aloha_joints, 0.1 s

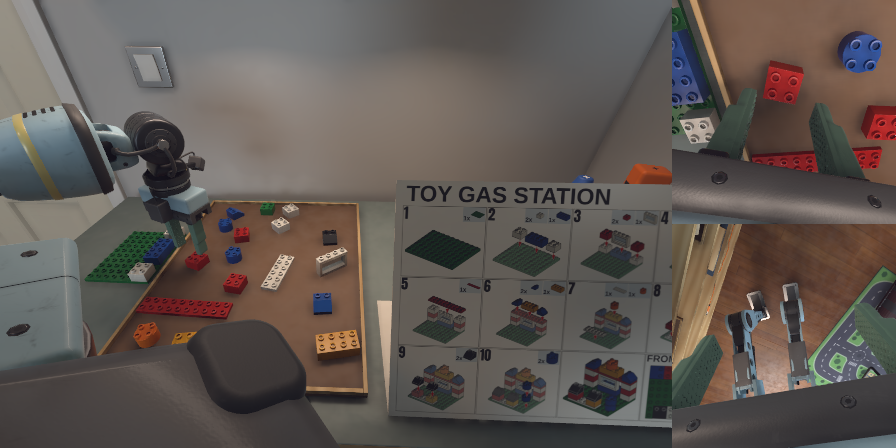R joints 139 39 -79 129 -64 98 -86, 339 -135 178, 0 0 -100, 0 -100 0, 110. L joints 106 121 -77 116 -83 89 25, 231 607 65, -1 0 -100, 49 -87 -1, 45. Torso joints 366. Base. Head 53 34. Camera 182 70 425, 50 66 -57, 80 -60 0
[1.858, 2.117, -1.340, 2.021, -1.451, 1.552, 0.432, 0.41, 2.429, 0.681, -1.384, 2.259, -1.114, 1.702, -1.508, 1.00, 0.366, 0.000, 0.000, 0.000, 0.924, 0.601]

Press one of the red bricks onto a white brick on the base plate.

[1.858, 2.115, -1.341, 2.019, -1.448, 1.553, 0.432, 0.41, 2.429, 0.682, -1.384, 2.259, -1.114, 1.702, -1.508, 1.00, 0.366, 0.000, 0.000, 0.000, 0.924, 0.602]
